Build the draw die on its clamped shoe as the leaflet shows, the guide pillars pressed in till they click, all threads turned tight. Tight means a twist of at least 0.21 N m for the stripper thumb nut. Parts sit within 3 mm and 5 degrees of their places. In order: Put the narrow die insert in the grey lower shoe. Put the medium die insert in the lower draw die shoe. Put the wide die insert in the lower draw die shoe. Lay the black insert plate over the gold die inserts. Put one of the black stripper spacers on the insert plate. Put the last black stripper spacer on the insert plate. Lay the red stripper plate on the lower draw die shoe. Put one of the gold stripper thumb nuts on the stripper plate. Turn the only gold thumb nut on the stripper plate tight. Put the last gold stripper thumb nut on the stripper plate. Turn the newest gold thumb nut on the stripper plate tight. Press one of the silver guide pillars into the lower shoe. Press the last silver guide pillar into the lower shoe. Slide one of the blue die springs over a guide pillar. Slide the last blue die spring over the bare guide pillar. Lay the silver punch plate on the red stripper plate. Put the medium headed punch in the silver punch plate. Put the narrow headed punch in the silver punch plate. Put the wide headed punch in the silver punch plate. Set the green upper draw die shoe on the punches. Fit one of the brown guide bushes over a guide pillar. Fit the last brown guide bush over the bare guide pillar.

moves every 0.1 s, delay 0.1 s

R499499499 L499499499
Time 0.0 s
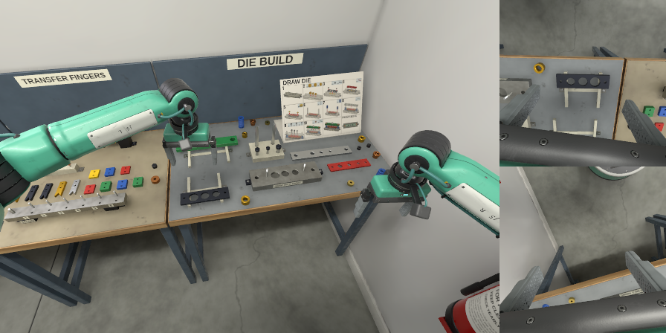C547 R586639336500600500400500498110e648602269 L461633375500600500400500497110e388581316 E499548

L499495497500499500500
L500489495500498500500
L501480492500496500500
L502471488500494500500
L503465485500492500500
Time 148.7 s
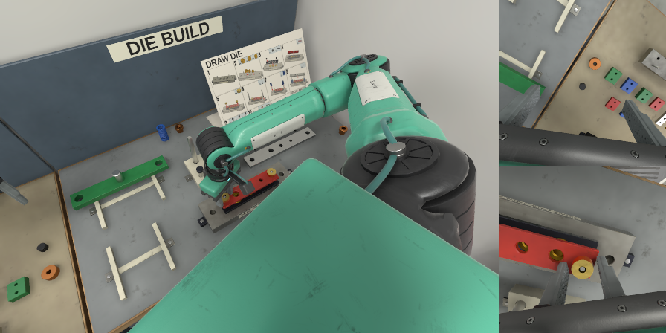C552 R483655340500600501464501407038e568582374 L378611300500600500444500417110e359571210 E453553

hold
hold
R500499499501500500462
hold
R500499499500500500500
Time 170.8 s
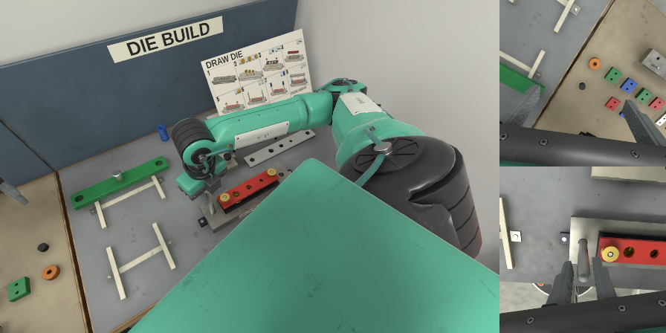C552 R475640333500600501568499573025e558595372 L378611300500600500444500417110e359571210 E453553

R500475501500500500509
R500481508
R500487519
R500491532
R499493542
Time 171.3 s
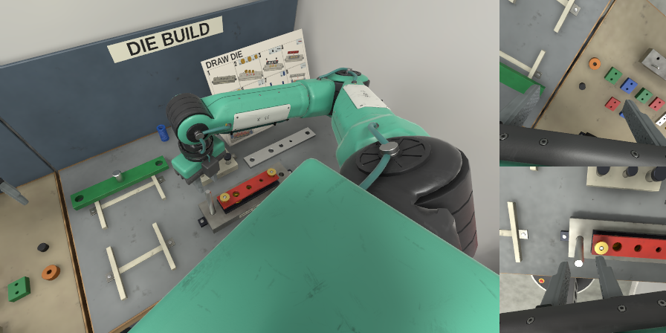C552 R474630339500600501568499573034e560589374 L378611301500600500444500417110e359571210 E453553

R499494547499500500500
R499495549e510486502
R499495550
R499496550
R498497550
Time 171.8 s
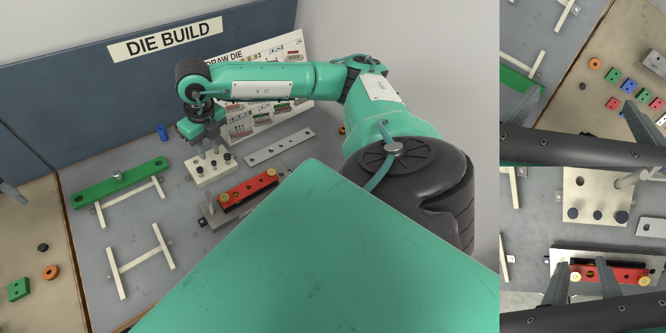C552 R474627365501600499568500574034e566583374 L378611300500600500444500417110e359571210 E453553

R498499549
R499502545
R499504540
R500505528
R500506515
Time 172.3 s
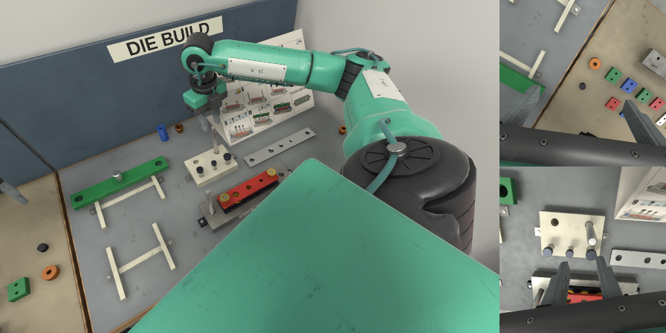C552 R473629390500600499568500573034e564582375 L378611300500600500444500417110e359571210 E453553

R500504505
hold
hold
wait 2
R500499498
R499498498
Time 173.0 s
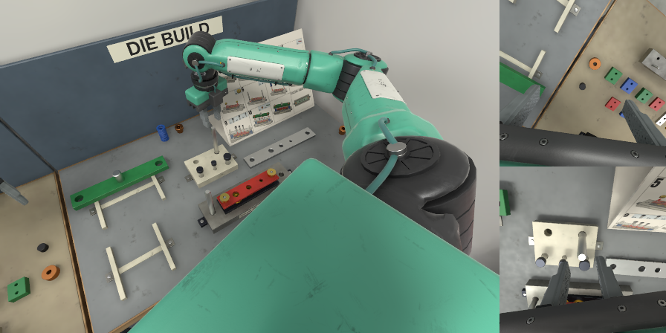C552 R473630393500600500568500574034e564582375 L378611300500600500444500417110e359571210 E453553

hold
hold
hold
R500507498
R500515497
R500520497
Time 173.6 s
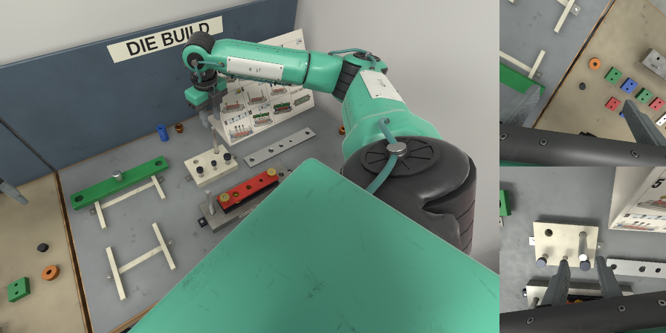C552 R473632392500600500568500574034e564583375 L378611300500600500444500417110e359571210 E453553

R500522498
R500523498
R500522498
R500518499
R500512499
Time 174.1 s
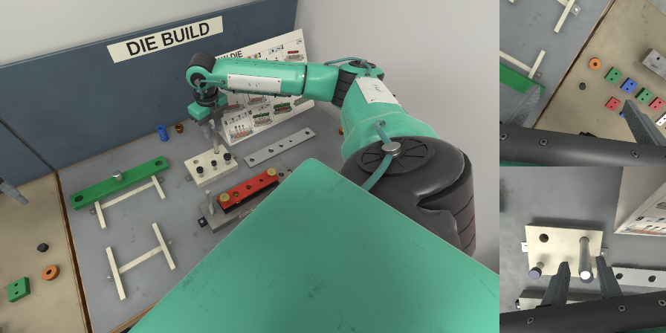C552 R472644392500600500568500574034e563587373 L378611300500600500444500417110e359571210 E453553

hold
R501501498
hold
R500499499500500500466
hold
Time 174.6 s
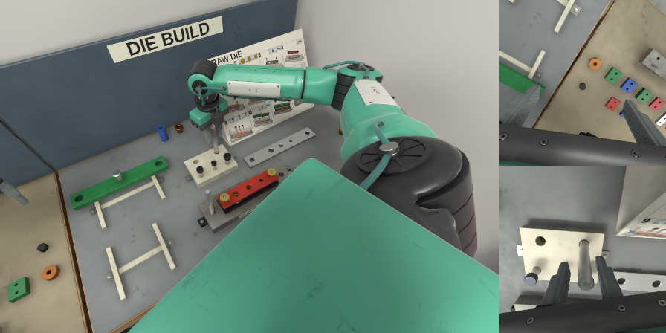C552 R473647392500600500568500574034e563588373 L378611300500600500444500417110e359571210 E453553

hold
hold
R500494498
R500487498
R500480498
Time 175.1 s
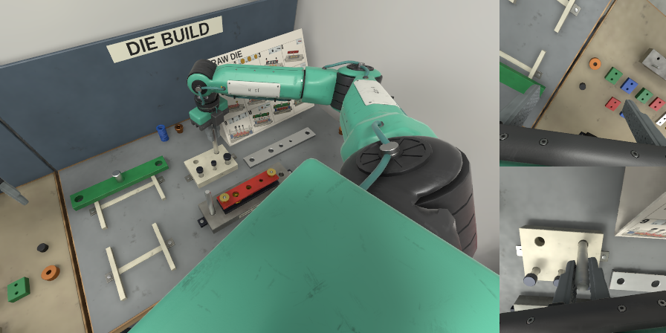C552 R473646392501600500568499574015e563587373 L378611300500600500444500417110e359571209 E453553

R500477498
R506479498
R516484499
R529489497
R541492494
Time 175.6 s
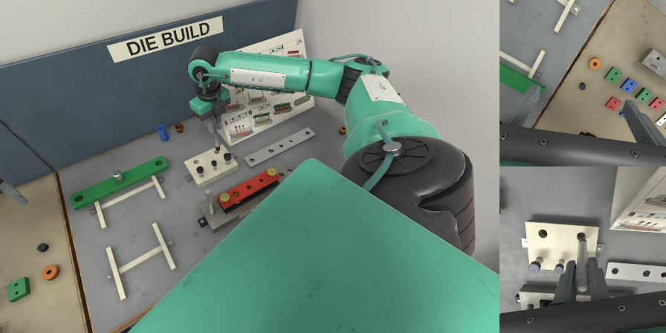C552 R477637392500600500568500574015e570583373 L378611300500600500444500417110e359571210 E453553

R549493490
R551495485
R550496482
R548497478
R547498474
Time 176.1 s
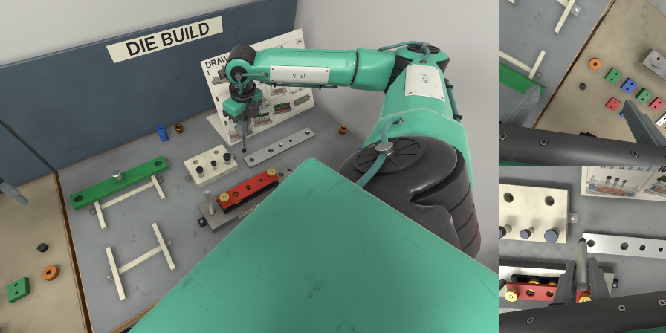C552 R502635385500600500568500574015e595569364 L378611300500600500444500417110e359571210 E453553

R545500471
R542502469
R536503469
R527505473
R517506481
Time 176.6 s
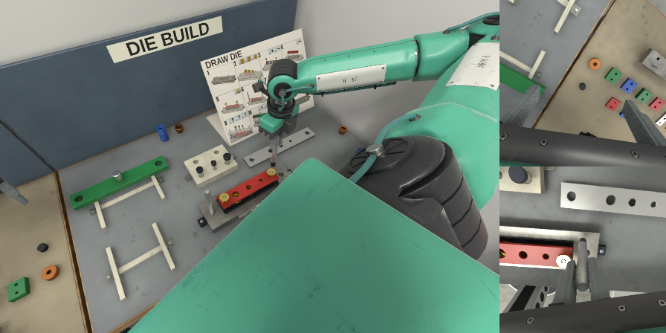C552 R524636371500600500568500574015e611551353 L378611301500600500444500417110e359571210 E453553

R508505490
R503502496
hold
hold
hold
